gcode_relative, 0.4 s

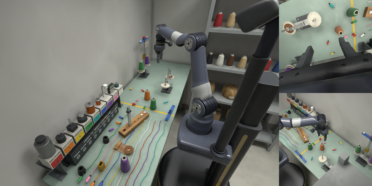R 439 -319 363, 0 -1 -100, -1 100 -1, 69. Base. Camera 125 785 830, 34 -75 -57, -92 -40 -2

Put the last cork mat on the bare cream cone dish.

G91 G1 X11.1 Y94.9 Z-6.9
